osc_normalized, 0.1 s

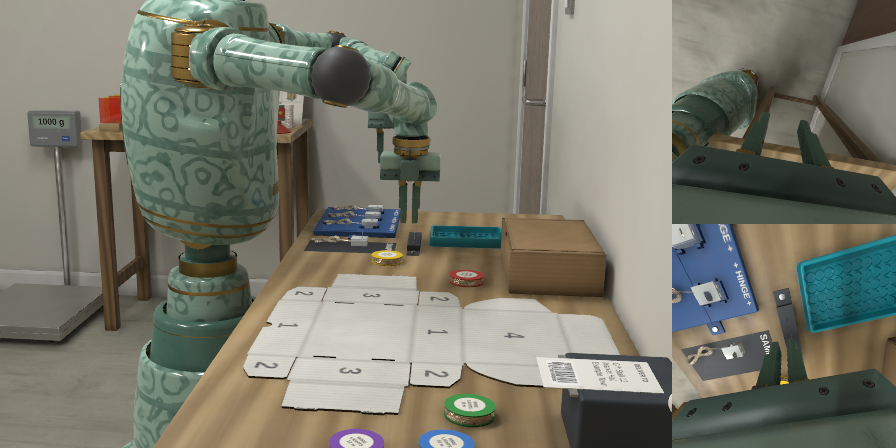R 441 -137 877, -1 0 -100, 100 0 -1, 10. L 375 294 917, -1 -1 -100, 100 -1 0, 40. Base. Camera 517 -1731 1252, -13 96 -24, 99 13 0

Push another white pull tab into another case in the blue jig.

[0.012, -0.013, -0.020, 0.000, 0.000, 0.000, 0.82, 0.000, 0.000, 0.000, 0.000, 0.000, 0.000, 0.27, 0.000, 0.000, 0.000]
